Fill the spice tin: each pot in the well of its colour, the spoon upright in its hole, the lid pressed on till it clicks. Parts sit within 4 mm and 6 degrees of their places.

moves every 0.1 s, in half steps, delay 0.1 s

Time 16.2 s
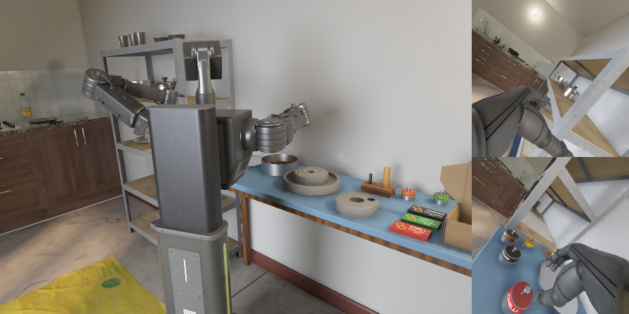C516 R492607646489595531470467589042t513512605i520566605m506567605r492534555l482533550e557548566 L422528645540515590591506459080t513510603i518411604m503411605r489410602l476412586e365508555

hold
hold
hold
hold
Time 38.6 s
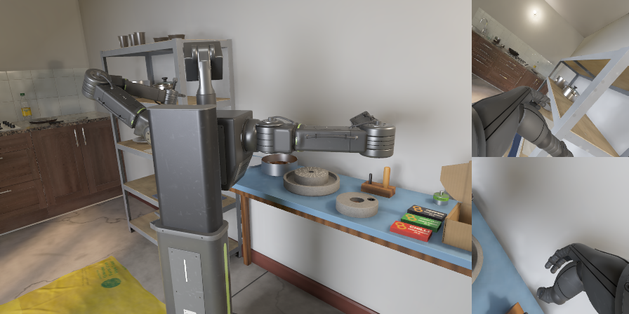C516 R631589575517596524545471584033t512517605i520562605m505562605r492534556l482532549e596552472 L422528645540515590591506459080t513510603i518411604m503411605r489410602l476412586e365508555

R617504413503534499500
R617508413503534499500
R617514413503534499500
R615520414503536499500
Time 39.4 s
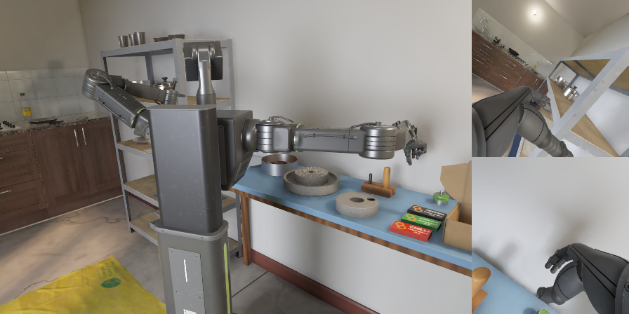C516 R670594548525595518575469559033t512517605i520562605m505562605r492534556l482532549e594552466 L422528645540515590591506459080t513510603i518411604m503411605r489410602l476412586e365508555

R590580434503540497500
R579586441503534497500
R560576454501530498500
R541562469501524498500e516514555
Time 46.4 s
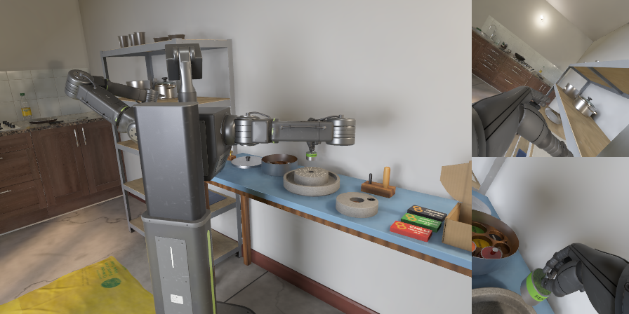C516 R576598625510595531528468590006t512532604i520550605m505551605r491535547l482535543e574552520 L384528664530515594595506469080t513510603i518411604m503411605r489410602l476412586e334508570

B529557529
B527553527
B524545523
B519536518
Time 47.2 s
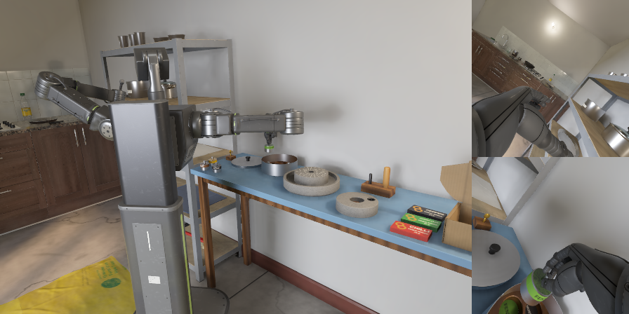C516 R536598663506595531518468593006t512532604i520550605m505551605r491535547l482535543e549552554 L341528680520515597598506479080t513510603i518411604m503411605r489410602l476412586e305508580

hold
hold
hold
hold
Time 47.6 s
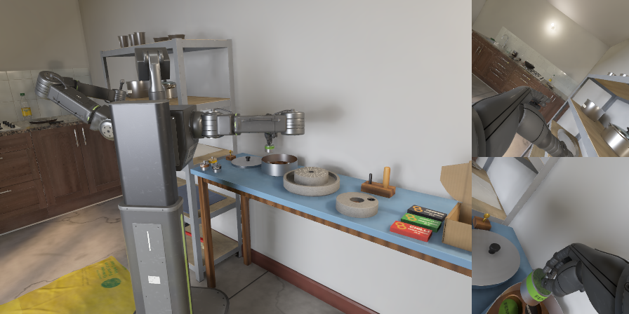C516 R537598662506595531518468593006t512532604i520550605m505551605r491535547l482535543e549552554 L342528679520515597598506479080t513510603i518411604m503411605r489410602l476412586e305508580

hold
hold
hold
hold
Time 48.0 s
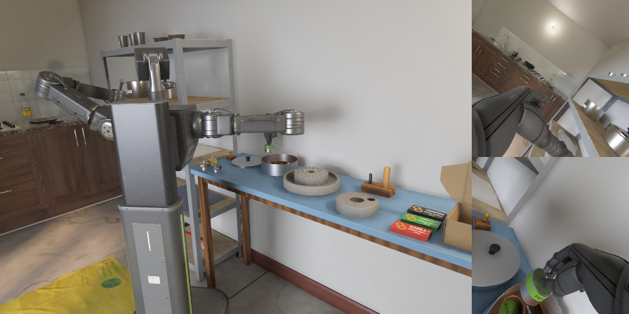C516 R537598662506595531518468593006t512532604i520550605m505551605r491535547l482535543e549552554 L342528679520515597598506479080t513510603i518411604m503411605r489410602l476412586e305508580

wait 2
R501514496
R504532495
R506558494t499508498i499496499m501495498r500501500
R506574494
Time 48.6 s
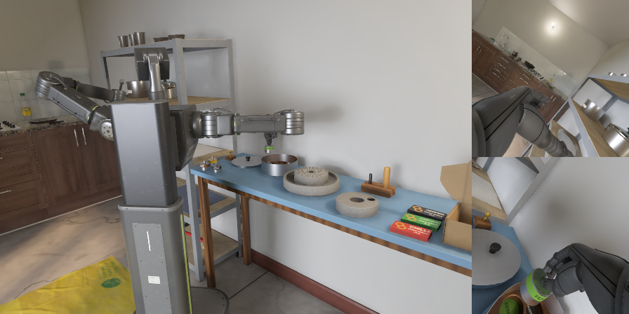C516 R537600662506595531518468593006t512532604i520550605m505551605r491535547l482535543e549553554 L342528679520515597598506479080t513510603i518411604m503411605r489410602l476412586e305508580

R504584495
R499582496
R499572496
R497560497
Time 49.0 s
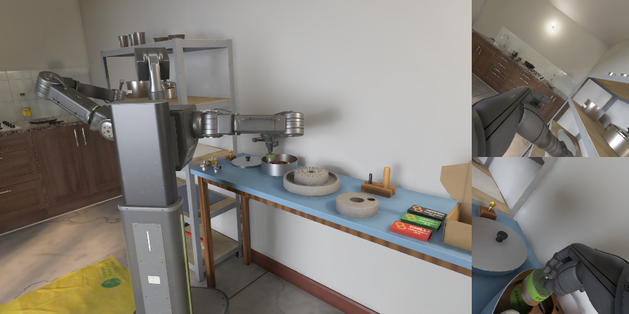C516 R539613661506595531518468593006t511532604i520550605m506551606r491536547l482535543e549555557 L342528679520515597598506479080t513510603i518411604m503411605r489410602l476412586e305508580

R497544497
R497532497
hold
Rt501510497
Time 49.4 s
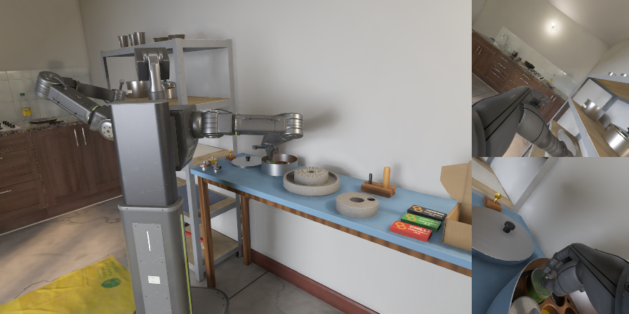C516 R538620661506595531518468593006t511532604i520550605m506551606r491536547l482535543e549556558 L342528679520515597598506479080t513510603i518411604m503411605r489410602l476412586e305508580

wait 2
Rt501506498i499497499m499495498
R498502499t500502499i500499499m500498499
Rt500499500i500501500m500501500
R498500499t500498500i500501500
R498498499t500497500i500502500m500502500
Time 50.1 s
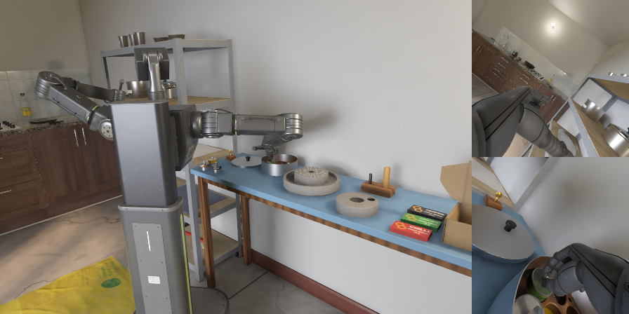C516 R538621661506595531518468593007t511533604i520551605m506553606r491536547l482535543e549557558 L342528679520515597598506479080t513510603i518411604m503411605r489410602l476412586e305508580

R498492499t500497500i500502500m500502500
R496476499t500491500i500506500m500506499r500499501l500500501
R489460501500498500500t501484500i500511500m500510499r500499504l501498502
R471444506500492500500t501488501i500509501m500507500r500499503l500498505
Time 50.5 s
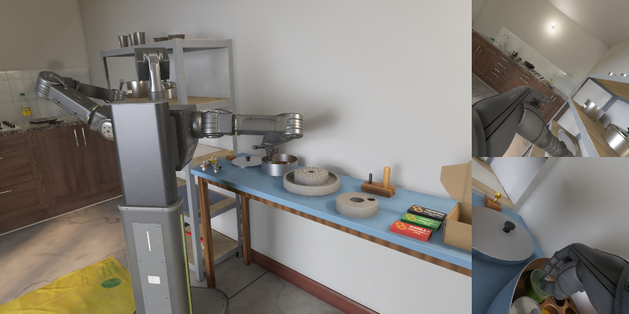C516 R538619661506595531518468593017t511527604i520556605m506557606r491535548l482535543e549556558 L342528679520515597598506479080t513510603i518411604m503411605r489410602l476412586e305508580

R445438514498482499500i500504501m500503500r500499505l500499503 L495502496
R416448526500476500500r500499504l500500502
R391464535500472500500i500499500r500499504l500500501
R375480538500474500500r500500502l500500501
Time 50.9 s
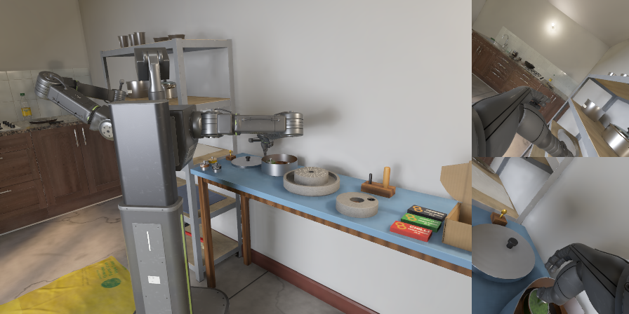C516 R528609665503595531507468595033t512517605i520562606m506562605r491534554l482533547e549555560 L342528679519515597598506479080t513510603i518411604m503411605r489410602l476412586e305508580

R366490540499476502500r500500502l500500501e491506581
R364494541500480500500r500500501l501500501e487508588
R364496541500482500500l501500501
R365498542500484500500l501500501
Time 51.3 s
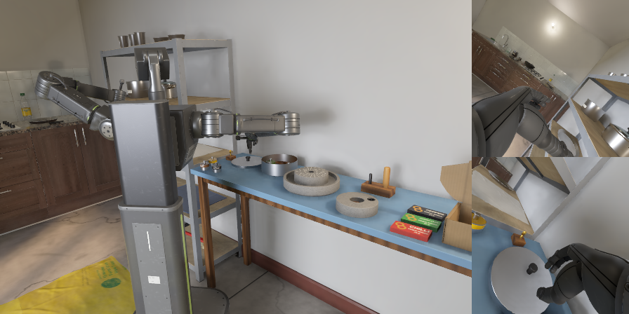C516 R509608671499595531497469595033t512517605i520562606m506562605r492534555l482533548e548556570 L342528679519515597598506479080t513510603i518411604m503411605r489410602l476412586e305508580

R364500541500486500500l500500501
R364502541500486500500l500500501
R364502541500486500500
R364502541500484500500e445516602
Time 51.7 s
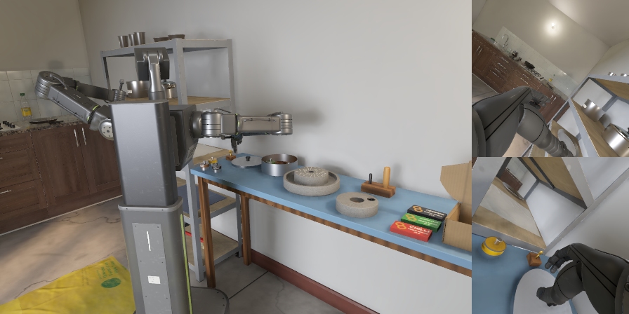C516 R485608679497595531489469594033t512517605i520562606m506562605r492534556l482533549e541560590 L342528679519515597598506479080t513510603i518411604m503411605r489410602l476412586e305508580

R365504542500480500500e440510599
R375506538500474500500e442504587
R389510534500472500500
R417522524501474503500
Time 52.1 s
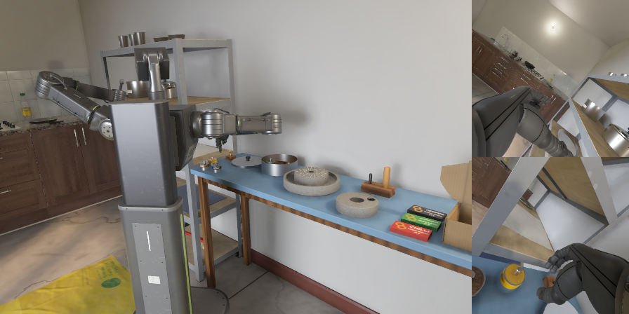C516 R467608684494595530479470593033t512517605i520562606m506562605r492534556l482533550e534562602 L342528679519515597598506479080t513510603i518411604m503411605r489410602l476412586e305508580

R445530516501480503500
R470532508
R487526502500494500500
hold
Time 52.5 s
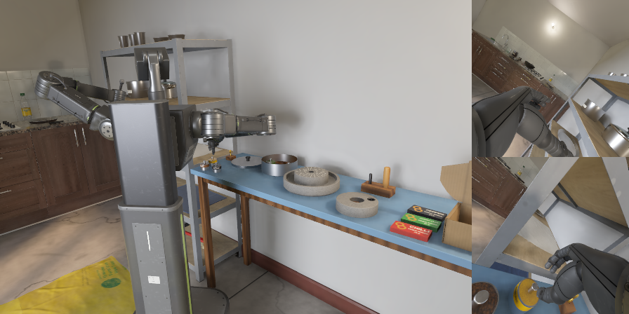C516 R458613687490595529469469590033t512517605i520562606m506562605r492534556l482533550e528564608 L342528679520515597598506479080t513510603i518411604m503411605r489410602l476412586e305508580

R497508497
hold
hold
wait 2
R498514499t500504500i500496500m500497500
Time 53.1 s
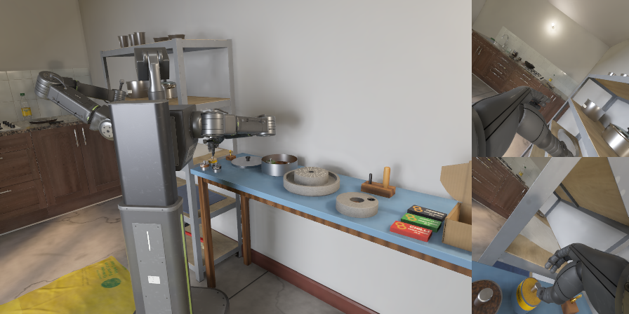C516 R458614687490595529469469590033t512517605i520562606m506562605r492534556l482533550e528565608 L342528679520515597598506479080t513510603i518411604m503411605r489410602l476412586e305508580

R498528499502500501500t500506500i500494500m500495500
R498540499t500506500i500494500m500495500
R499542497t500506500i500494500m500495500
R497536497t500505500i500494500m500495500
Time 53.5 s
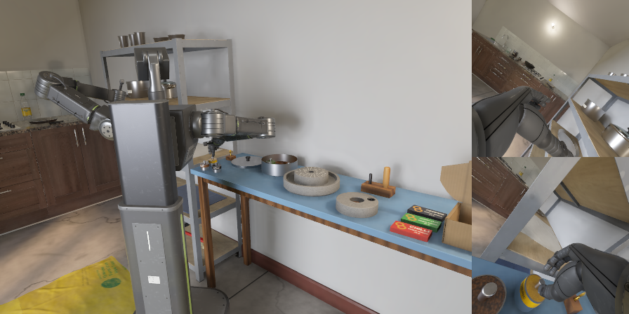C516 R458618687489595529469469590022t512522605i520556606m506557605r492534556l482533550e527567608 L342528679520515597598506479080t513510603i518411604m503411605r489410602l476412586e305508580

R499528497t500505500i500494500m500495500
Rt500505500i500493500m500495500
R499510497501500498500t500505500i500493500m500495500
Rt500499500i500493499m500494499
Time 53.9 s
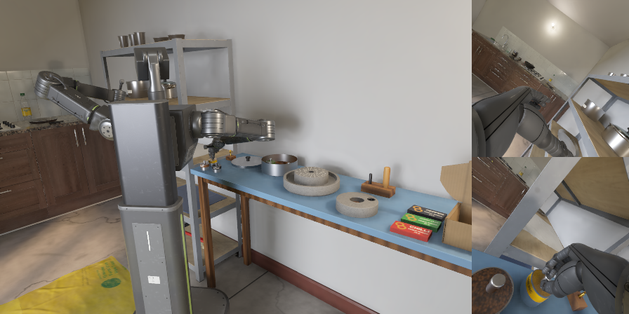C516 R458621687489595530469468590007t513530604i521549606m506552606r492534556l482533550e527570608 L342528679520515597598506479080t513510603i518411604m503411605r489410602l476412586e305508580

R498508499t500502499i499497498m499497498
Rt501506497i498496497m499496497r500500498l500500499
Rt501509497i498496498m499496497l501500498
Rr500500497
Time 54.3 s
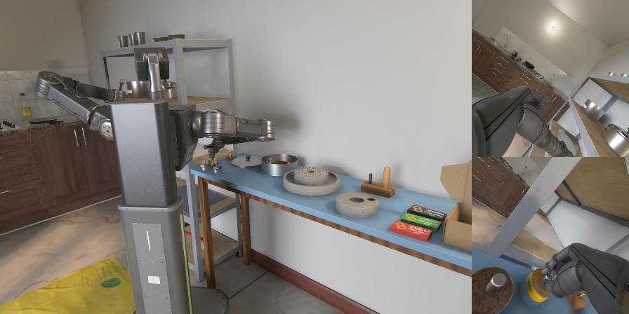C516 R458622687490595530469469590006t513531603i520547605m505551605r492534555l482533549e527570608 L342528679520515597598506479080t513510603i518411604m503411605r489410602l476412586e305508580

Rm500495498l501500498
R498502499r500500498l500500498
R499498497
R506484495500502500500i499495498r500500498l500500498
R518464491500504500500e518474489
R544440478500512500500r500500498l500501498e536460471
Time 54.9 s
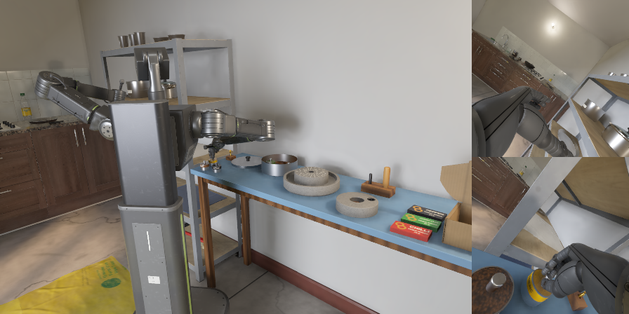C516 R458621687490595530469469590005t512531604i520547605m505551605r492533551l482533546e528569607 L342528680520515597598506479080t513510603i518411604m503411605r489410602l476412586e305508580

R569422467502520501500e550452453
R593418458500528500500r500501498l500501498e561452433
R607418452500532500500e560454422
R619430449500534500500e559456412
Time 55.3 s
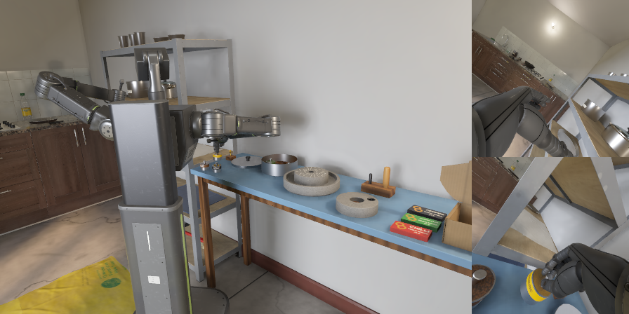C516 R470609683493595531479468592005t512531604i520547605m505551605r492534549l482534544e536562598 L342528679520515597598506479080t513510603i518411604m503411605r489410602l476412586e305508580

R624444445501534498500
R631460442501532498500m500496499r500501499l500501500
R634470441501530498500
R638480440500528500500
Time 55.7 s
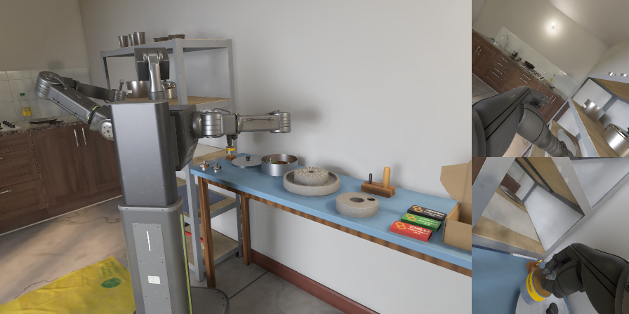C516 R487601676498595532494468594005t512531604i520547605m505551605r492534548l482535543e543557587 L342528679520515597598506479080t513510603i518411604m503411605r489410602l476412586e305508580

R638488440500526500500
R638494440500522500500r500501499
R638498440500520500500
R638502440500520500500t500506498i499497499
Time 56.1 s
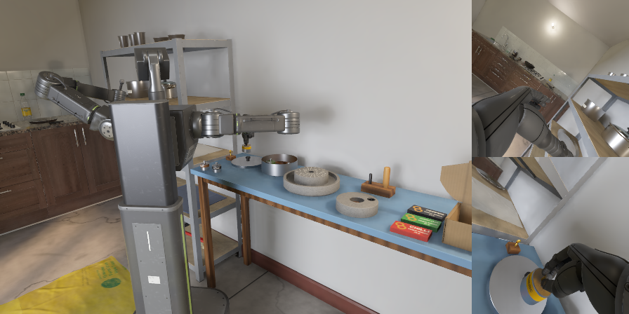C516 R510598667502595532508467594005t512531604i520547605m505551605r492535548l482535543e549555568 L342528679520515597598506479080t513510603i518411604m503411605r489410602l476412586e305508580

R638502440501522498500t500505499m500497499
R636506442501524498500t500506498
R629510444501526498500t501507498m500496498
R605512453500526500500t501509497i499496498
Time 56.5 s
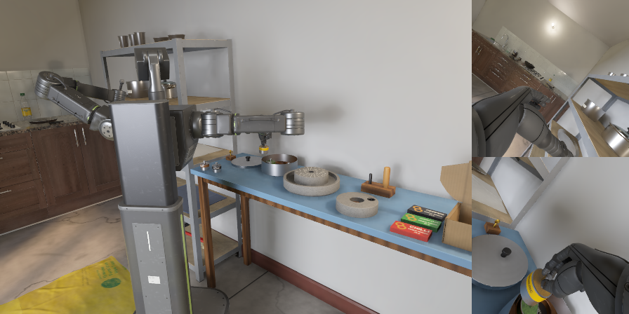C516 R532598658506594532518467593006t512530604i520547605m505551605r492536547l482535543e549552551 L342528679520515597598506479080t513510603i518411604m503411605r489410602l476412586e305508580

R578514466500524500500t501508497
R546512479500518500500t501509497m500495498
R524508489499514497500i499496499
hold
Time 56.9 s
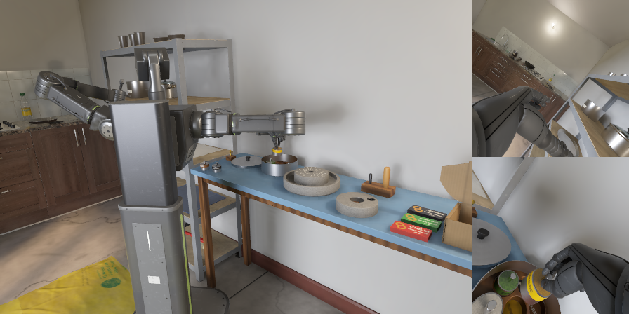C516 R547600652510594531530467589005t512531604i520547605m505551605r492536547l482535543e548551544 L342528679520515597598506479080t513510603i518411604m503411605r489410602l476412586e305508580

R501502496
hold
hold
R497514497498500499500
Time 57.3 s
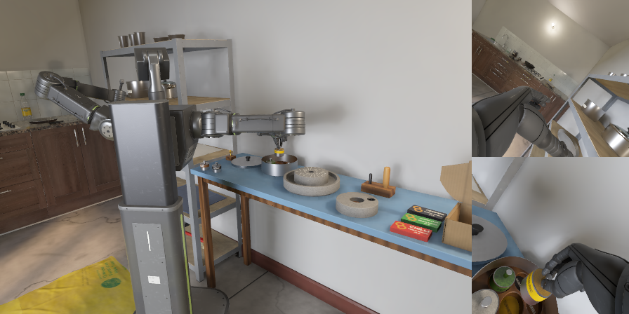C516 R549601651512595530533467589005t512531604i520547605m505551605r492536547l482535543e548551544 L342528679520515597598506479080t513510603i518411604m503411605r489410602l476412586e305508580

R496528499495500496500
R494550498492500493500
R494568498488500492500
R494574498
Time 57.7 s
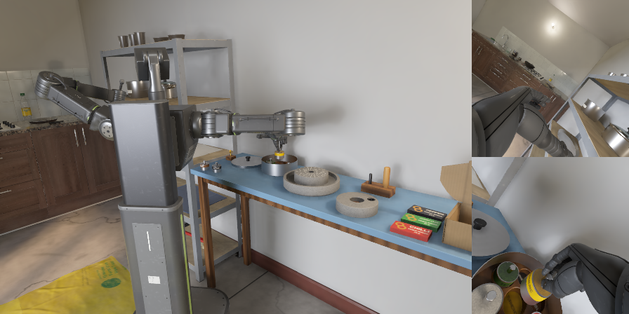C516 R549606651514595527533469589005t512531604i520547605m505551605r492536547l482535543e549551545 L342528679520515597598506479080t513510603i518411604m503411605r489410602l476412586e305508580

R496570499
R496560499
R497550497
R497536497
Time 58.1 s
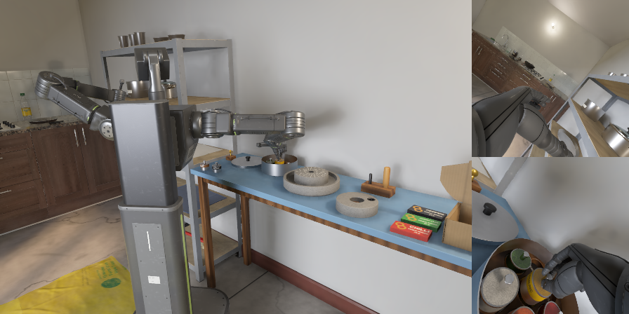C516 R549618651515596524532472590005t512531604i520547605m505551605r492536547l482535543e549554550 L342528679520515597598506479080t513510603i518411604m503411605r489410602l476412586e305508580

R497526497
hold
hold
R497504497
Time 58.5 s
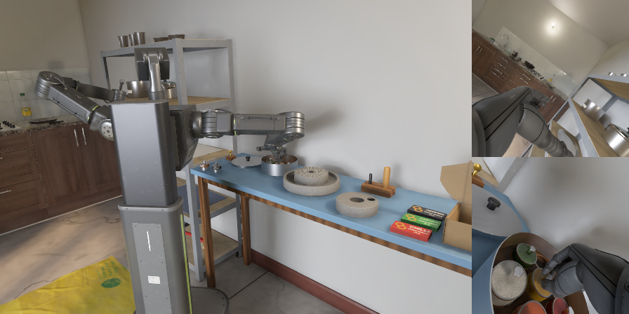C516 R549621651515596524532472590005t512531604i520547605m505551605r492536547l482535543e549554551 L342528679520515597598506479080t513510603i518411604m503411605r489410602l476412586e305508580

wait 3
R498502499t500504499i499497499m500497499
Rt500499500i500499500m500499500
R498500499i500501500m500501500
Rt500498500i500502500m500502500
R499496497t500497500i500503500m500502500
R497492497t500496500i500503500m500503500
R494474498t500489501i500512500m500508500r500500502l500499502
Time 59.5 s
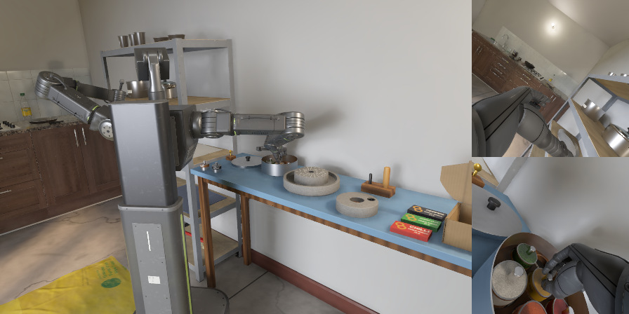C516 R549621651515596524532472590009t512530603i520549606m505553605r492536547l482535543e549554551 L342528679520515597598506479080t513510603i518411604m503411605r489410602l476412586e305508580

R490458499500498500500t501488501i500512500m500509500r500499503
R475444500500486500500m500506500r500498506l501498504
R453442502500474500500l500499502
R425450506501462503500r500500503l501498503
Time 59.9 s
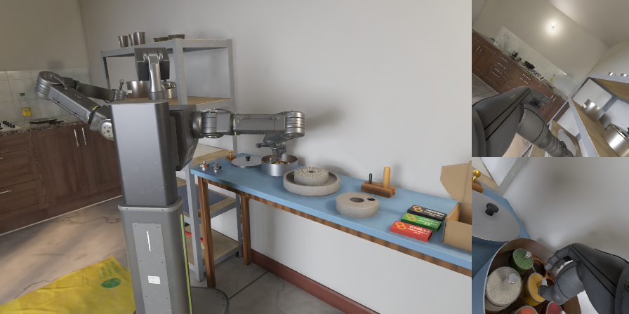C516 R547615651515596524531472591030t512518604i520561606m505562605r492535550l482534545e549553549 L342528679520515597598506479080t513510603i518411604m503411605r489410602l476412586e305508580

R399464508501456503500r500500502
R377478510501458503500l501499502
R363488510501460503500r500500502
R356494512501466503500
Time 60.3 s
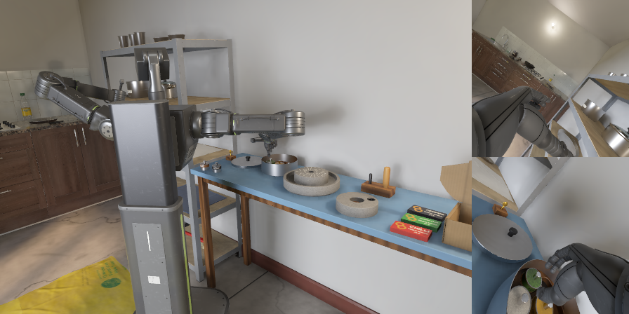C516 R534608652509596527511472595033t513517604i520562606m505562605r492534554l482532548e549552548 L342528679519515597598506479080t513510603i518411604m503411605r489410602l476412586e305508580

R352498512501468504500r500500501l500500501
R350500512501472504500e501516576
R350500512501474503500l500501501e496516587
R352500512501474503500e492514594
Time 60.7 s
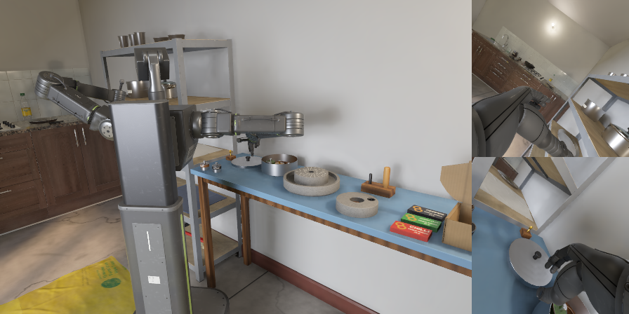C516 R511608654502596529494472596033t513516604i520562606m505562605r492534555l482532549e549555557 L342528679519515597598506479080t513510603i518411604m503411605r489410602l476412586e305508580

R352502510499472502500e489516597
R352504510499468502500
R354506511501464503500
R373506511501460503500
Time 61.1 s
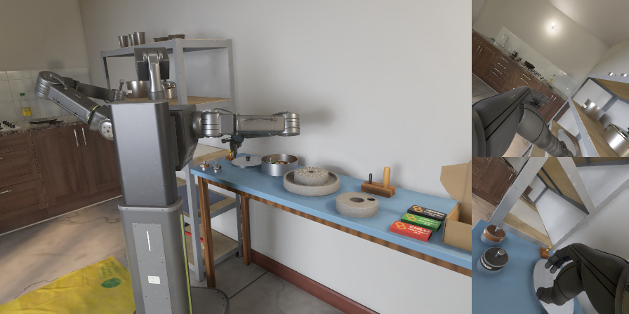C516 R487608656497596529480471594033t513516604i520562606m505562605r492534555l482533550e548557572 L342528679519515597598506479080t513510603i518411604m503411605r489410602l476412586e305508580

R396510510501458504500
R427520505501462504500
R451530502501470504500
R473532500501480503500
